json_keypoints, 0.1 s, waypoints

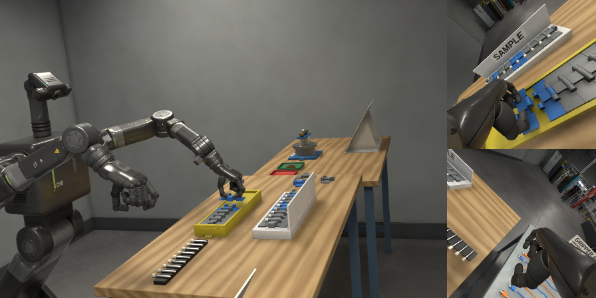R 601 -400 232, 0 0 -100, 99 17 0, 21, tips 17 22 106, 17 73 107, 6 44 74, -10 40 66, -22 39 60. L 585 288 56, -1 0 -100, -100 -2 1, 8, tips 18 -30 107, 19 -62 108, 6 -45 63, -10 -43 56, -22 -42 51. Base. Camera 1253 -1411 580, -37 91 -18, 93 35 -11
{"right": {"points": [601.0, -399.8, 351.7, 580.7, -403.4, 231.7, 621.6, -396.3, 231.7], "thumb": [16.9, 21.6, 106.2], "index": [16.6, 72.7, 107.3], "middle": [6.0, 43.6, 74.1], "ring": [-9.7, 40.0, 66.1], "little": [-21.5, 39.4, 59.9]}, "left": {"points": [585.8, 287.8, 175.7, 571.0, 287.7, 55.8, 599.4, 288.2, 55.6], "thumb": [17.8, -30.3, 106.6], "index": [18.5, -62.1, 108.2], "middle": [6.0, -45.2, 62.7], "ring": [-10.0, -43.3, 55.7], "little": [-22.1, -42.2, 50.6]}, "base": [0.0, 0.0, 0.000]}

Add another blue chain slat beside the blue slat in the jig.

{"right": {"points": [601.3, -400.9, 350.9, 580.8, -404.4, 230.9, 621.9, -397.3, 231.0], "thumb": [16.9, 21.4, 106.3], "index": [16.8, 73.0, 107.1], "middle": [6.0, 44.3, 74.1], "ring": [-9.7, 40.0, 66.6], "little": [-21.2, 39.6, 59.4]}, "left": {"points": [586.7, 289.5, 170.7, 576.3, 289.4, 50.7, 596.3, 289.6, 50.7], "thumb": [17.7, -36.4, 103.2], "index": [19.5, -53.4, 104.2], "middle": [6.0, -44.3, 63.5], "ring": [-10.2, -43.5, 55.6], "little": [-21.7, -42.2, 50.5]}, "base": [0.2, 0.3, 0.000]}
